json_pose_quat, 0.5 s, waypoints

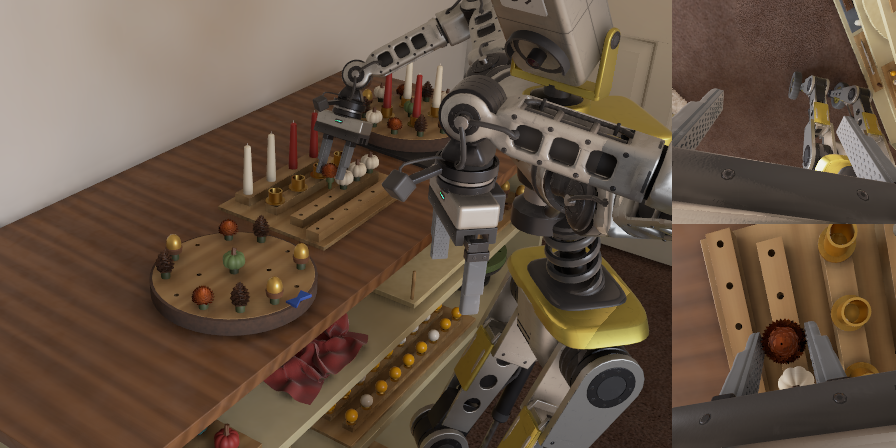R 289 -490 91, 30 30 -91, 71 -71 0, 39. L 296 341 356, 0 0 -100, 0 -100 0, 110. Base. Camera 608 1184 914, -17 -86 -49, -98 18 3
{"right": {"position": [0.289, -0.490, 0.091], "rotation": [0.082, -0.902, -0.375, -0.199], "gripper": 0.039}, "left": {"position": [0.296, 0.341, 0.356], "rotation": [0.000, -1.000, 0.000, 0.000], "gripper": 0.110}, "base": [0.000, 0.000, 0.000]}

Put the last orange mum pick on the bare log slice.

{"right": {"position": [0.319, -0.405, 0.143], "rotation": [0.083, -0.901, -0.376, -0.199], "gripper": 0.030}}
